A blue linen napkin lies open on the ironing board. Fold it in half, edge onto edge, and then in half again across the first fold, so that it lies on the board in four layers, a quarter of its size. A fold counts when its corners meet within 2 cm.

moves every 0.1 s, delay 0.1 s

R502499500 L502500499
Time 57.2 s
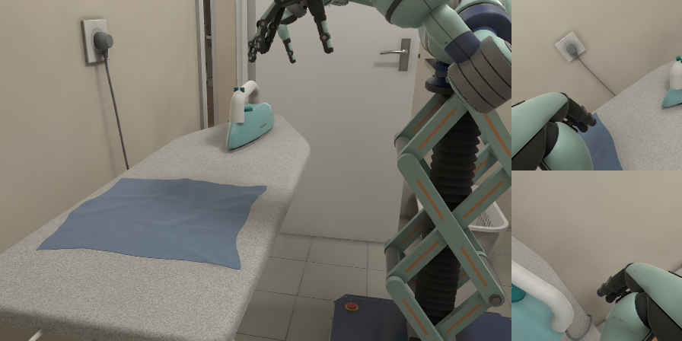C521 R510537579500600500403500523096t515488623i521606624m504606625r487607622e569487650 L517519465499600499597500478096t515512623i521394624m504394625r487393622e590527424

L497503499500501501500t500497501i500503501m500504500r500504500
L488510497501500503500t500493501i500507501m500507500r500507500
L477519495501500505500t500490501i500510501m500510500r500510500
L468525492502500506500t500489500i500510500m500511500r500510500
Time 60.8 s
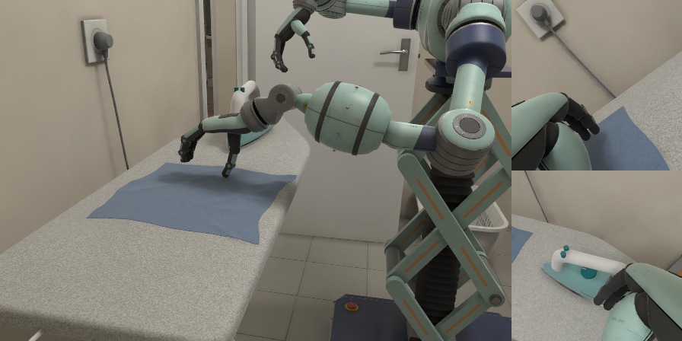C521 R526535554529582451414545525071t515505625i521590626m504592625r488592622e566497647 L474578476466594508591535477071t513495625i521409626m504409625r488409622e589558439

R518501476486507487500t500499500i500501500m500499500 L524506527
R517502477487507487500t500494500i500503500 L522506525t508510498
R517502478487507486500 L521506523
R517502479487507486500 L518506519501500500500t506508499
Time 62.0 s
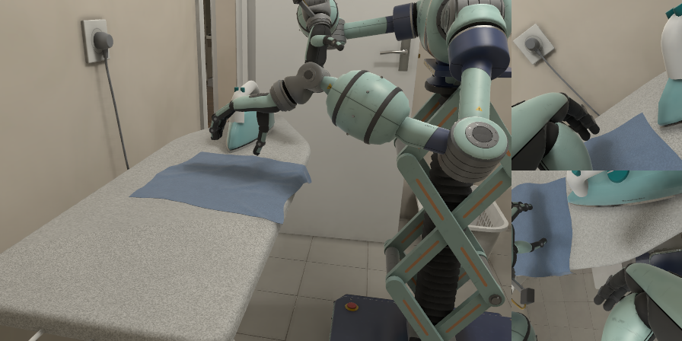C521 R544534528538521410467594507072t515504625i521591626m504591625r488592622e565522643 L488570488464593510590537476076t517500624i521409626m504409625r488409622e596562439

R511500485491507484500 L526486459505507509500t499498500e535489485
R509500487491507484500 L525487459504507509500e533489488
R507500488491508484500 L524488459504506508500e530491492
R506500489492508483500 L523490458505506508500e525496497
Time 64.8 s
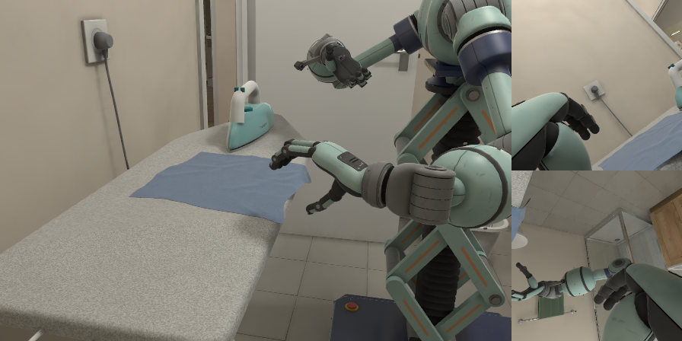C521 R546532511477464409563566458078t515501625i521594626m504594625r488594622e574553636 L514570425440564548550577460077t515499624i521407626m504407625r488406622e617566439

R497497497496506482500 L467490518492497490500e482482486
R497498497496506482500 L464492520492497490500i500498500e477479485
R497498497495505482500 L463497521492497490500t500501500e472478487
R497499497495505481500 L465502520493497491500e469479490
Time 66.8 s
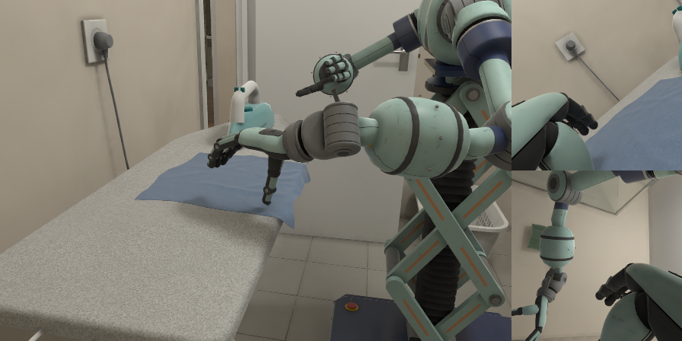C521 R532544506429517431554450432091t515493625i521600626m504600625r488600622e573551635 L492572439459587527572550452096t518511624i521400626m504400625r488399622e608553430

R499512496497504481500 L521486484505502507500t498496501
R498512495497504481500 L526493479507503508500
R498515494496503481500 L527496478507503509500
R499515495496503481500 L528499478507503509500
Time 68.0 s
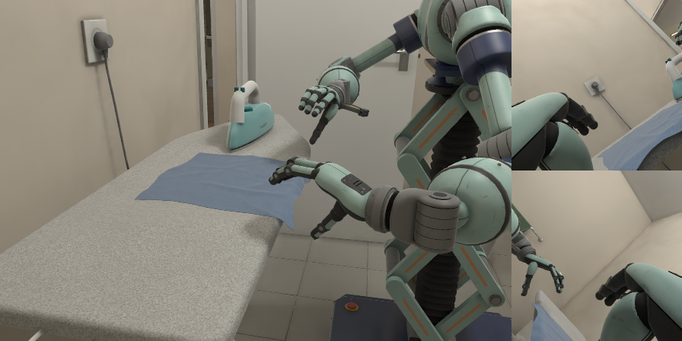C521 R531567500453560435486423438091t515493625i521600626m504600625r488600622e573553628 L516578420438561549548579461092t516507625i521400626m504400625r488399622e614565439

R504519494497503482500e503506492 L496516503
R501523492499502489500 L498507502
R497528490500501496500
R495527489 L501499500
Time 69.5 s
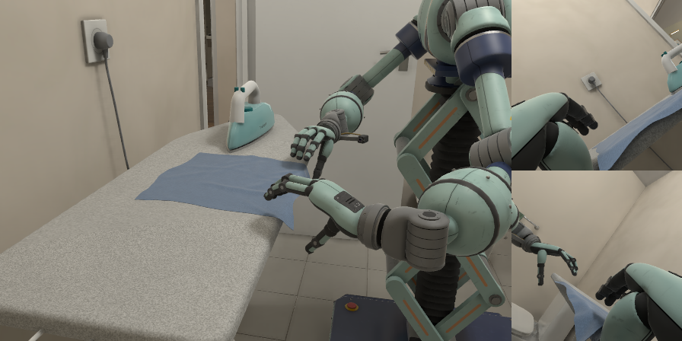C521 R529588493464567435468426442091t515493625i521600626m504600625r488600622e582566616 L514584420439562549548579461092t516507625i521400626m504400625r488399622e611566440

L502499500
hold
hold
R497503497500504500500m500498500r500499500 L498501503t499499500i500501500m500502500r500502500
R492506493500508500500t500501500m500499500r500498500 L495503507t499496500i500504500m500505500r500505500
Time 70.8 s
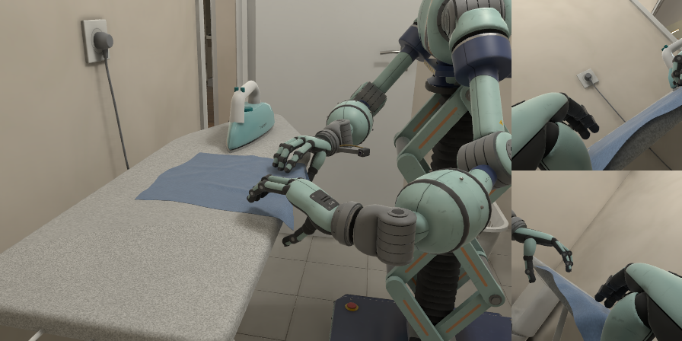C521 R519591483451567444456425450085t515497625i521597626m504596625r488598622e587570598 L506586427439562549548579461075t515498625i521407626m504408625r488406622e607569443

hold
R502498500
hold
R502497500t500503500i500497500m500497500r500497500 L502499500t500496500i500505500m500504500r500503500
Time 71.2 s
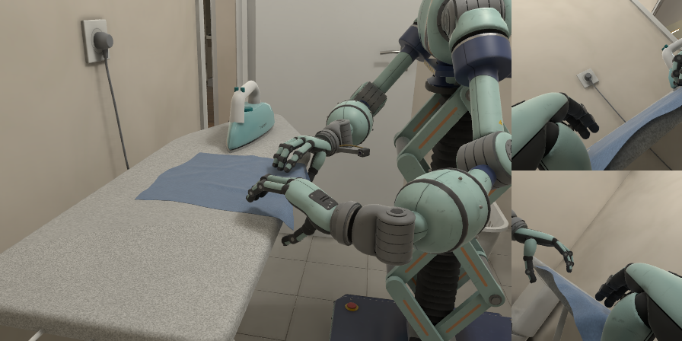C521 R520591483451567444456425450086t515496624i521598626m504597625r488598622e587570597 L506586427439562549548579461077t515499624i521407625m504407625r488406622e607569443

R503495501t500505500i500496500m500495500r500495500 L503498499t500494500i500506500m500505500r500505500
R504492501i500496500m500495500r500495500 L503496499t500494500i500506500m500505500r500505500
R506488501t500504500i500496500m500495500r500495500 L503492499t500495500i500506500m500505500r500505500
R507484501t500504500i500496500m500495500r500495500 L503489499t500495500i500506500m500505500r500505500
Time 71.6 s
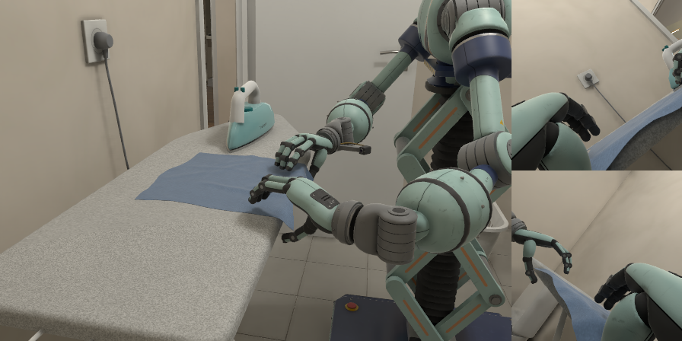C521 R520589483451567444457425450077t515501625i521593626m504592625r488593622e586569598 L506585427439562549548579461066t515493624i521413625m504412625r488411622e607569443

R508483501t500504500i500496500m500495500r500495500 L503488499t500495500i500506500m500505500r500505500
R509483500t500504500i500496500m500495500r500495500 L503489499t500495500i500505500m500505500r500505500
R508482500t500504500i500496500m500495500r500495500 L503489499t500496500i500505500m500505500r500505500
R506484501t500504500i500496500m500495500r500495500 L503490498t500496500i500505500m500505500r500505500
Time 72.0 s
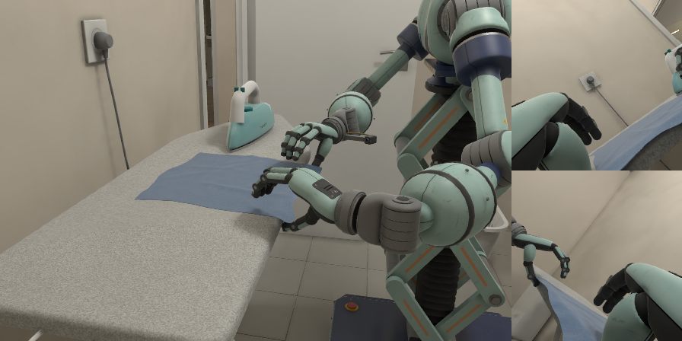C521 R523582483451567444457425450067t515505624i521588626m504586625r488586622e583567601 L507581426439562549548579461053t515487624i521420625m504418625r488417622e608568442

R505487501t500504500i500496500m500495500r500495500 L503489498t500496500i500505500m500505500r500505500
R505492501t500504500i500496500m500495500r500495500 L503492499t500496500i500504500m500505500r500505500
R504497501t500504500i500496500m500495500r500495500 L503497499t500496500i500504500m500505500r500505500
R503500501t500504500i500495500m500495500r500495500 L503501499t500496500i500504500m500505500r500505500
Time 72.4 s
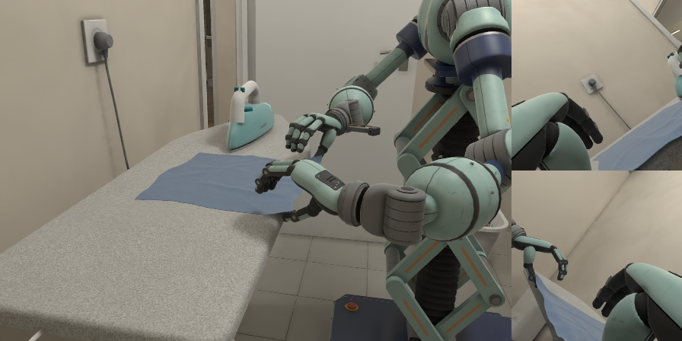C521 R525578484451567444457425449056t515510624i521583626m504580625r488580622e581564603 L508578426439562549548579461043t515483624i521426625m504424625r488424622e610567441

R502501502t500504500i500495500m500495500r500495500e497497502 L503502499t500496500i500504500m500505500r500505500
R502501502t500504500i500495500m500495500r500495500 L503502499t500496500i500504500m500505500r500505500
R503502502t500504500i500495500m500495500r500495500 L503502499t500496500i500504500m500505500r500505500
R504503501t500504500i500494500m500495500r500495500 L503502499t500496500i500504500m500505500r500505500
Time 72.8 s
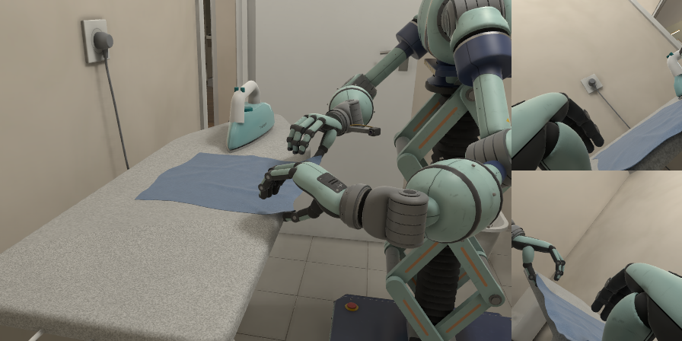C521 R525579484451567444457425449045t515515624i521577626m504574625r488574622e581564604 L508579425439562549548579461032t515478624i521431625m504431625r488430622e610567441

R503502501t500505500i500494500m500495500r500495500 L503502499t500496500i500504500m500505500r500505500
R502501502t500505500i500494500m500495500r500495500 L503502499t500496500i500504500m500505500r500505500
R502501502t500505500i500494500m500495500r500495500 L503502499t500496500i500504500m500505500r500505500
R503502502t500505500i500494500m500495500r500495500 L503502499t500496500i500504500m500505500r500505500
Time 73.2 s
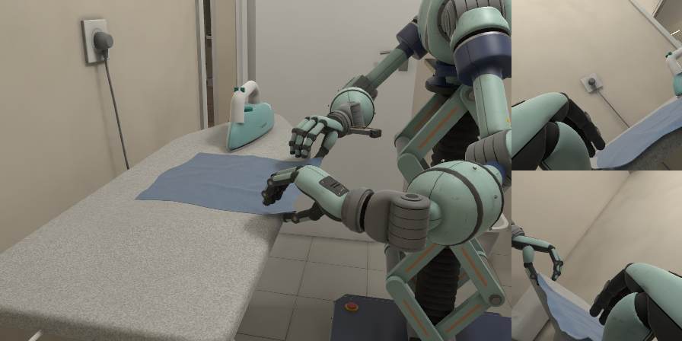C521 R526580485451567444457425449033t515520625i521569626m504567625r488567622e581565604 L509580425439562549548579461022t515474624i521436625m504437625r488436622e610567441

R503502501t500505500i500494500m500495500r500495500 L503502499t500496500i500504500m500505500r500505500
R503502501t500505500i500494500m500495500r500495500 L503502498t500495500i500504500m500505500r500505500e494497497
R503501502t500505500i500494500m500495500r500495500 L503502498t500495500i500504500m500505500r500505500
R503502502t500506500i500494500m500495500r500495500 L503502499t500495500i500505500m500505500r500505500
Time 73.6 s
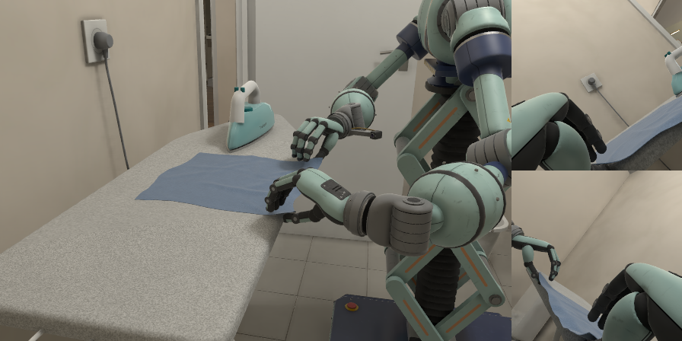C521 R527581486451567444457425450020t515526625i521562626m504561625r488561622e582566605 L510581424439562549548579461011t515468624i521441625m504443626r488443622e610567441

R503501501t500506500i500494500m500495500r500495500 L503501500t500495500i500505500m500506500r500505500
R503502501t499506500i500493500m500494500r500495500 L503502499t500495500i500505500m500506500r500505500
R503502502t499506500i500493500m500494500r500495500 L503502499t500495500i500505500m500506500r500505500
R503502502t500506500i500493499m500494500r500495500 Lt500495500i500505500r500505500
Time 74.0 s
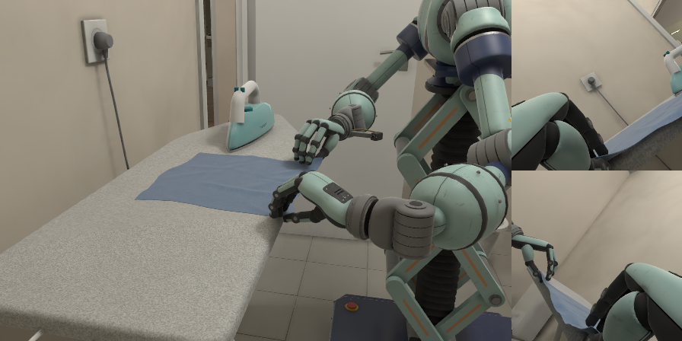C521 R527582486451567444457425450006t515533625i521554626m504554626r488555622e583567606 L510582424439562549548579461000t515463624i521447626m504450626r488449622e610567441

R502501502t500506499i500493498m500494499r500495500 L502500500t500495500i500506499
R502501501t500506500m500495500r500494500 Lt500493499
R502501501t500506500 Li500503499m500502499
R502496501t500507500 L501496500t500491497i499506498m500503498
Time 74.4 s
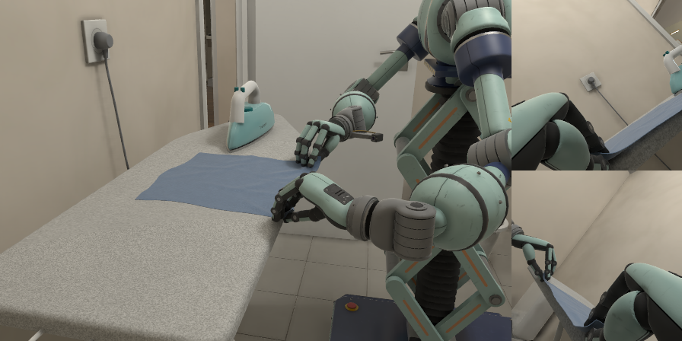C521 R528583487451567444457425450000t514537625i521549625m504548626r488548622e584568606 L511582424439562549548579461000t515461626i522448626m504452626r488453622e610567441

R501489500t501507499i500499500m500498499 L501489500t500487496i499509497m500504498
R500481500t501509497i499496499m500497498 L500480500t501485494i499511496m500505497
R499473500t502514495i499492497m501495497 L499473501
R499476501t502516494i499491496e484481504 L499476501t501485495
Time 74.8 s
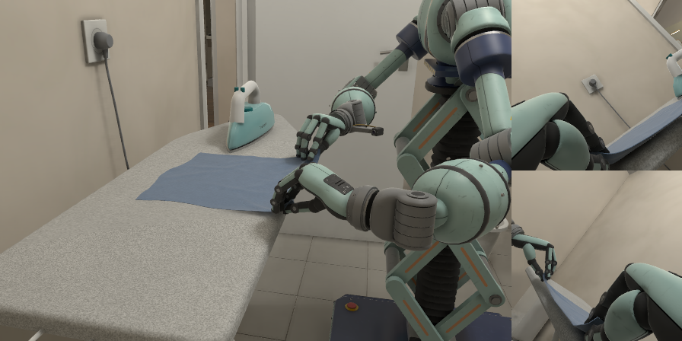C521 R528578487451567444457425449000t514539626i521550626m504548626r488547622e582566607 L510577423439562549548579461000t515461625i522449626m504453625r488453622e611566440

R501486500e489487502 L500487500
Re496495501
Ri499491497
hold
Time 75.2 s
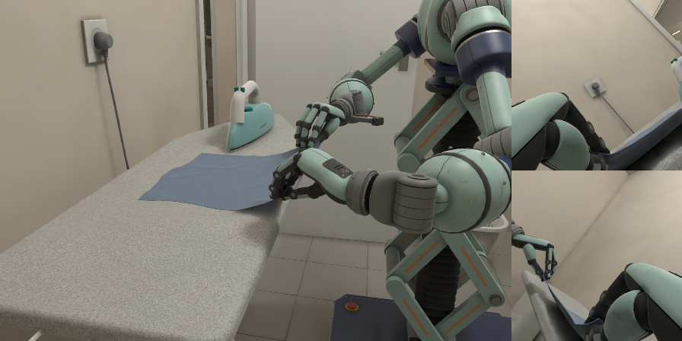C521 R527573487451567444457425449000t514540625i522551625m504548626r488547622e578562608 L510572424439562549548578461000t515461625i522449626m503454625r488453622e612565439

L502499501
hold
hold
hold
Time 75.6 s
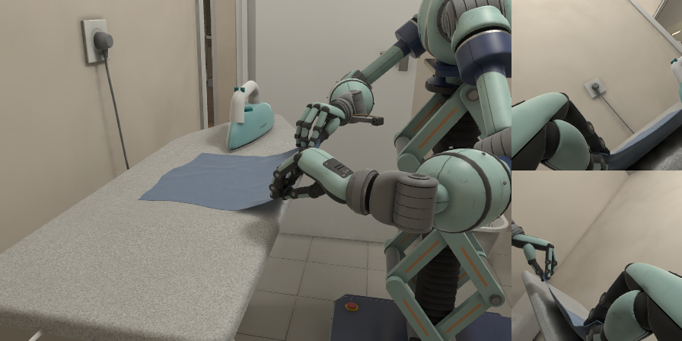C521 R527573487451567444457425449000t514539625i522550626m505548626r488547622e578562608 L510572424439562549548579461000t515461625i522449626m503454625r488453622e612565439

hold
R499487500499501497500 L500487500498500497500
R497473501498502494500 L499473500496499494500
R496460501497503492500 L498459500494499492500
R496455501497503490500e480469501 L499454501492498490500e500469477
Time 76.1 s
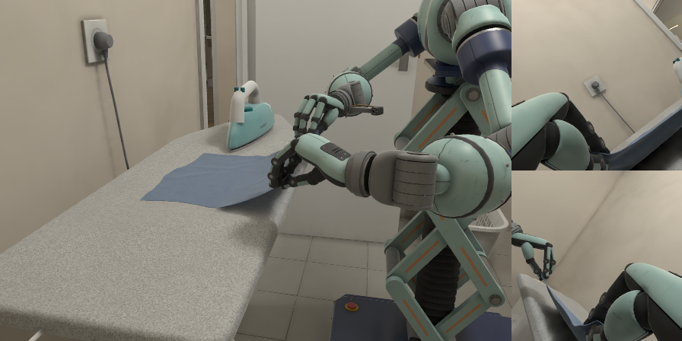C521 R526566488454568443452427452000t514539625i522550626m505548626r488547622e576559608 L510566424442567546553574459000t515461625i522449626m503454625r488453622e613563437

R496451501497503489500e475458502 L498450501492498489500e497462474
R495450501497503490500e472446504 L497450501492498489500e492460476
R495452501497504490500e475442504 L497451501492499490500e486459479
R496452501497504490500e479438504 L497450501492499490500
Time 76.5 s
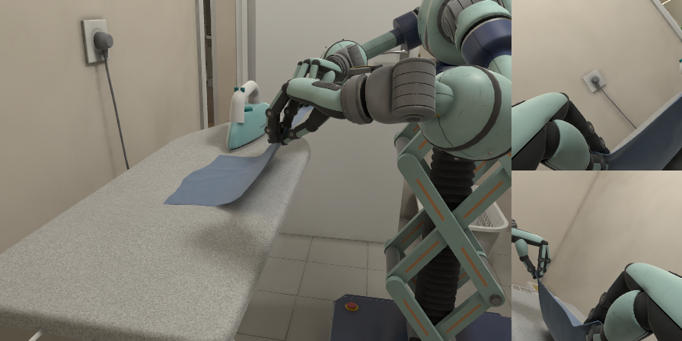C521 R524547488462572442439433457000t515539625i522550626m505548626r488547622e566543608 L508546423453581536565559452000t516460625i522449626m503454625r488453622e615550428

R498451501497503490500e484437505 L498451501493498490500
R502451500497503491500e489437504 L501451501493498490500
R508451499497503491500e494436502 L506451500492499490500
R515454497497503490500e499435501 L513454499492499489500e485471495
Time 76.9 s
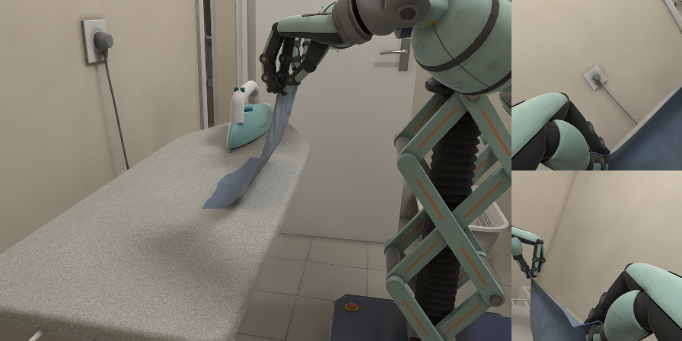C521 R524527488470574440428441463000t515540625i522550626m505548626r488547622e559517608 L508527423465590525574543448000t516460625i522449626m503454625r488453622e610535422

R524459494497503490500e504442498 L523459496492499490500e483470495
R532470492497503491500e507454495 L531469493493499490500e490479497
R535482491e505471494 L533481492e498488498
R530501493e501495497 L530500493
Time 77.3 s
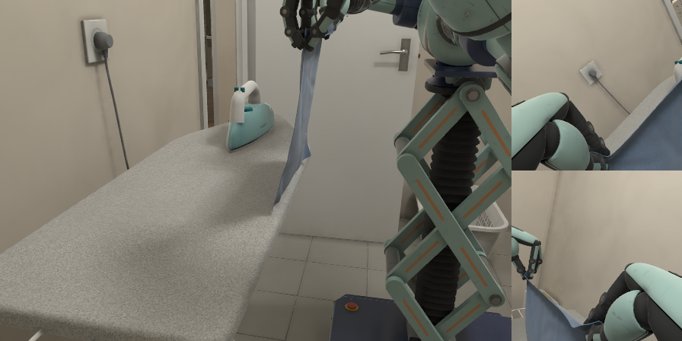C521 R534513486477575438420449469000t515540625i522550626m505548626r488547622e561492606 L518512421477596515580527446000t516460625i522449626m503454625r488453622e606525419

R508517498e497514503 L508517498
R482526504e495521510 L483526504
R463519510e495519516 L464520509500500499500
R456505512e496515518 L457506511
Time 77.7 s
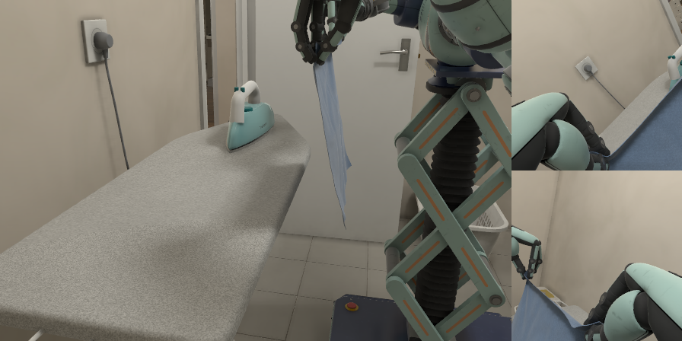C521 R534520485477575438420450469000t515540625i522550626m505548626r488547622e561492604 L518519421478596515580527446000t516460625i522449626m503454625r488453622e609528420

R456500513 L456500512
R458503512500500500500 L458502510
R459509511 L460509509
R460517510e498514503 L461518509499499501500
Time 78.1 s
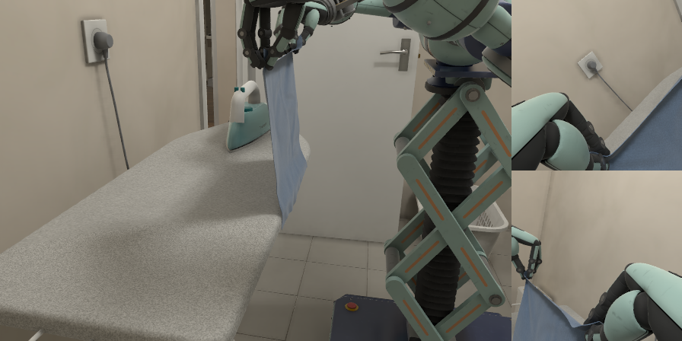C521 R515521490478575438419450469000t515540625i522550626m505548626r488547622e560497609 L500520426479597515580526446000t516460625i522449626m503454625r488453622e600519419

R462525510 L464525509
R466530510e498531499 L467529508
R471535509 L472533507
R474537508 L476535506
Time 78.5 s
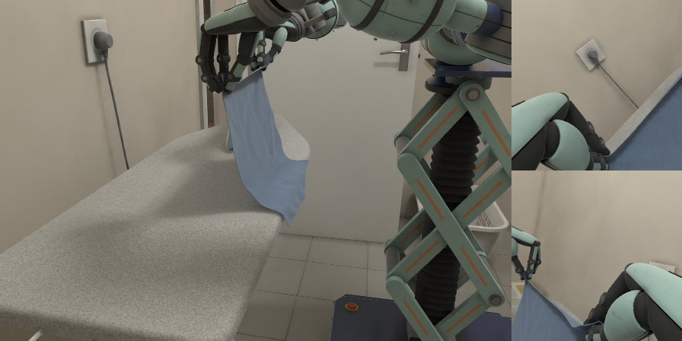C521 R499532494478575438419450469000t515540625i522550626m505548626r488547622e559504610 L484531430479597514580525446000t516460625i522449626m503454625r488453622e593509421

R478537507 L480536504
R482535505e503529490 L483533503e469485513
R486530504e503524489 L486528503
R492526504501500500500e503518491 L492524503
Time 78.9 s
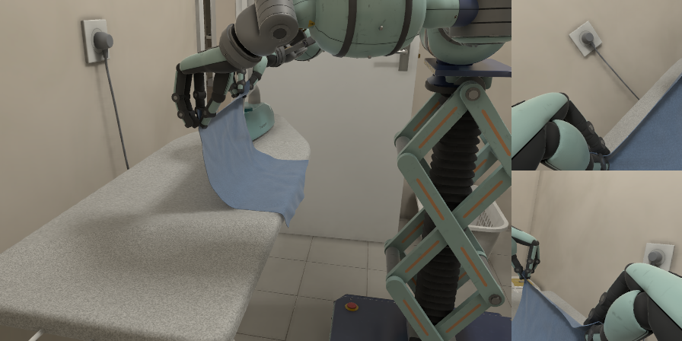C521 R489547496478575438419450469000t515540625i522550626m505548626r488547622e559516608 L474545432479597515580526446000t516460625i522449626m503454625r488453622e585503423

R506519500502499504500 L507518499502500505500
R522515496503498508500 L524515494506501509500
R535516492504497511500 L538517490509501512500
R539518491504496513500e504520501 L543520489510502514500e533530490
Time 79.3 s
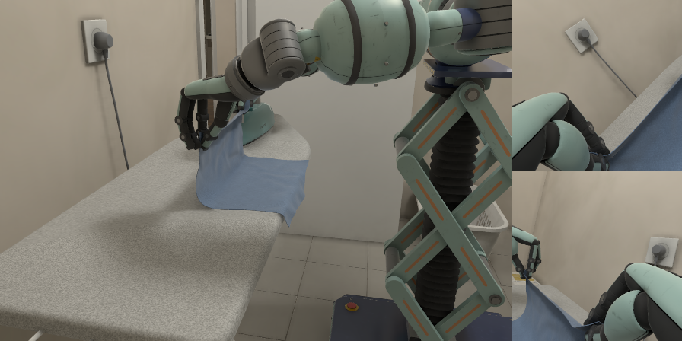C521 R492554496473575439424445466000t515540625i522550626m505548626r488547622e561526608 L477554432472594520577535446000t516460625i522449626m503454625r488453622e587507423

R539521491504496513500e511534504 L542523489511502515500e533540495
R537522493505495513500 L542527492513503516500e532553501
R536528494505496513500 L542534492512503515500e527561508
R535524493505496514500 L536526493511503515500e517557515
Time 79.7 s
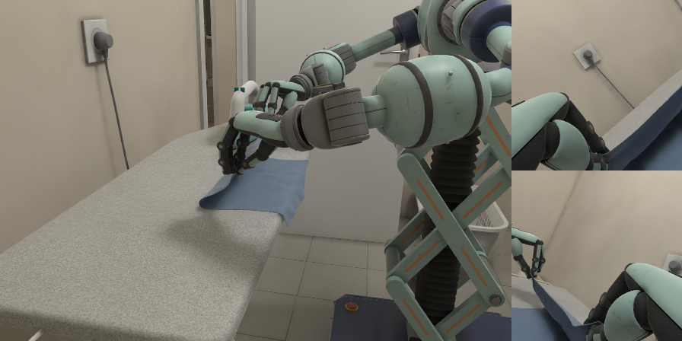C521 R507563493463572442438434458000t515540625i522550626m505548626r488547622e565540610 L492563427454582534566557452000t516460625i522449626m503454625r488453622e605526420

R534526494504496512500 L534526494510503514500e510556521
R530524494504496511500 L530523495510502512500e503551524
R524520495503497509500 L524518496508502510500e496541522
R519517497503498507500 L519514496506502508500e492531519
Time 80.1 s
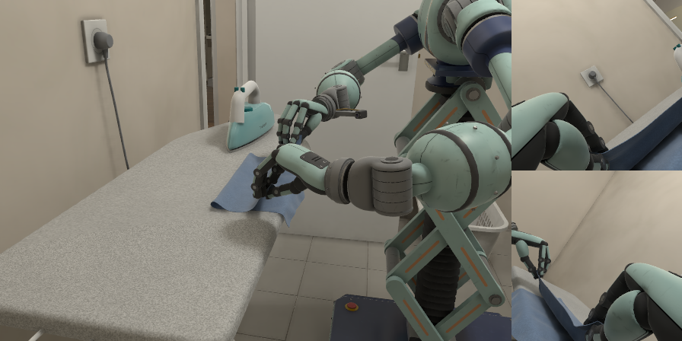C521 R519573490454568444452427451000t514540625i522550626m505548626r488547622e572553610 L504573425442567546553574459000t516460625i522449626m503454625r488453622e614548427

R511509498501499504500 L512507498504501505500
R505502499500499502500
hold
hold
